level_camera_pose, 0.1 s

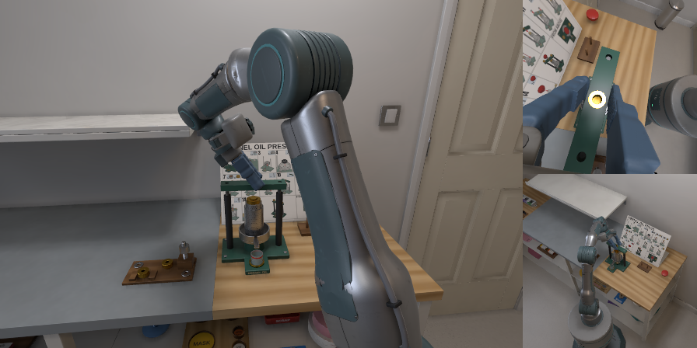R -12 287 698, 58 82 5, 9 0 -100, 34. Base. Camera 515, 0 35 94, 100 1 0
R497572424558582505509500400034 B500500500

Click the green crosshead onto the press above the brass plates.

R497573424557582506509501400020
